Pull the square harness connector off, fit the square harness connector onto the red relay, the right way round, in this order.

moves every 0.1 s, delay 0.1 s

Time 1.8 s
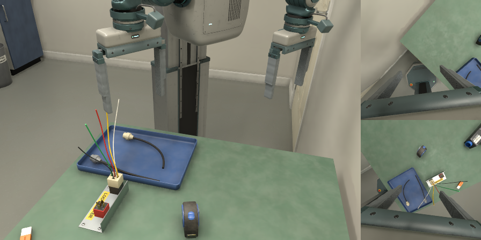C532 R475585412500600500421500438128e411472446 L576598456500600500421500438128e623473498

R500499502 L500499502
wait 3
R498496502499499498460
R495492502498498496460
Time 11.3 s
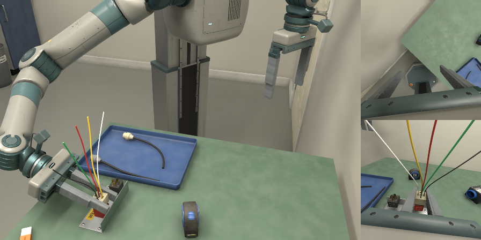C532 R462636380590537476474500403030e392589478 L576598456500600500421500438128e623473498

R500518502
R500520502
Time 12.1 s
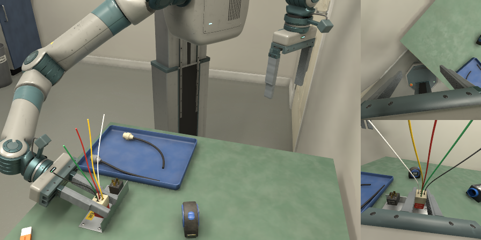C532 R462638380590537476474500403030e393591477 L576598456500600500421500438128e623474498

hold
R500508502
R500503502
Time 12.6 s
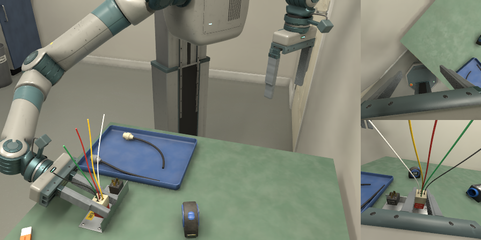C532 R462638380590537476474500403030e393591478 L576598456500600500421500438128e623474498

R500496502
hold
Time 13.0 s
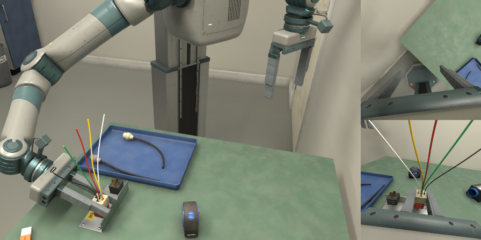C532 R462638380590537476474500403030e393591478 L576598455500600500421500438128e623473498

hold
R496498503
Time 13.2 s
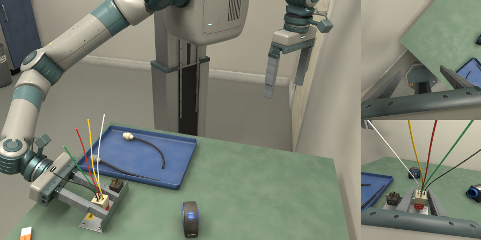C532 R462638380590537476474500403056e393591478 L576598456500600500421500438128e623473498

R491497504
R481492506
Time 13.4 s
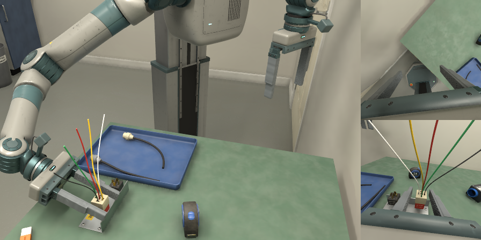C532 R461638380590537476474500403056e392590479 L576598456500600500421500438128e623473498

R473486509
R465481512
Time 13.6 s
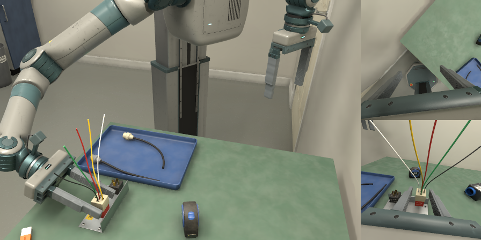C532 R458636381590537476474500403056e392590479 L576598456500600500421500438128e623473498

R460477513
R460477513
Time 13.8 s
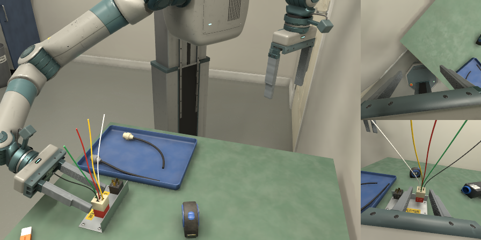C532 R451633383590537476474500403056e390587481 L576598456500600500421500438128e623473498

R465478512e490483507
R475483509
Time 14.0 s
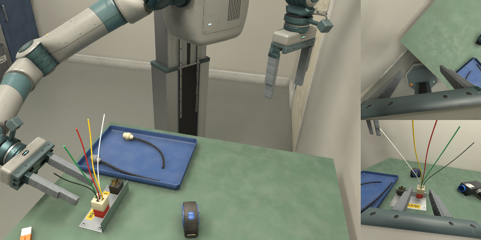C532 R444629385589537476474500403056e388585484 L576598456500600500421500438128e623473498

R484488506
R492493503
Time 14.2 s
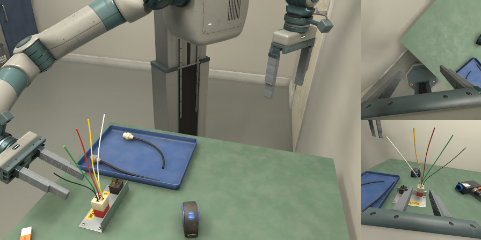C532 R440626386589537476474500403056e386582485 L576598456500600500421500438128e623473498

hold
hold
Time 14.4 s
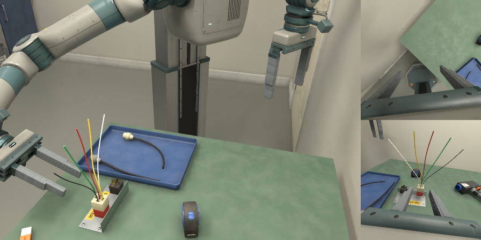C532 R439625386590537476474500403056e386581485 L576598456500600500421500438128e623473498

R500499502
hold
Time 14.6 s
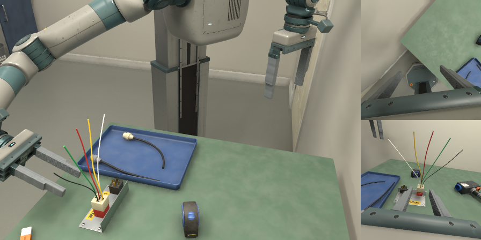C532 R438625386590537476474500403056e386581485 L576598456500600500421500438128e623473498

hold
hold
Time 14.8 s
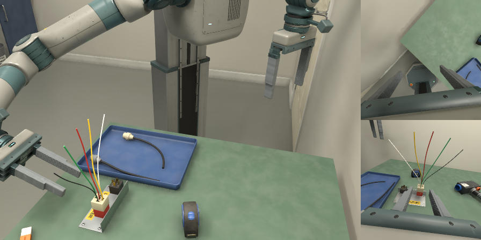C532 R438625386590537476474500403056e386581485 L576598456500600500421500438128e623473498

hold
hold
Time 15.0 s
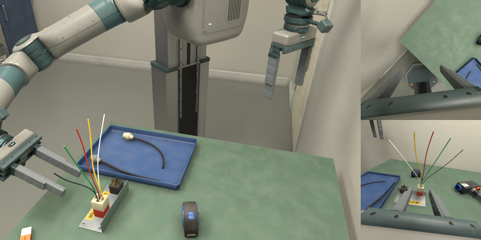C532 R438625386590537476474500403056e386581485 L576598456500600500421500438128e623473498

hold
hold
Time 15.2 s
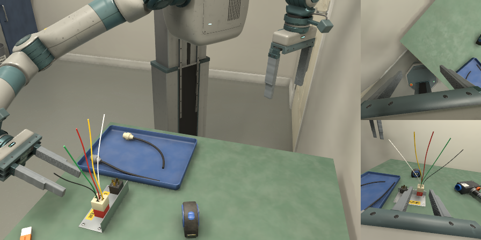C532 R438625386590537476474500403056e386581485 L576598456500600500421500438128e623473498

done
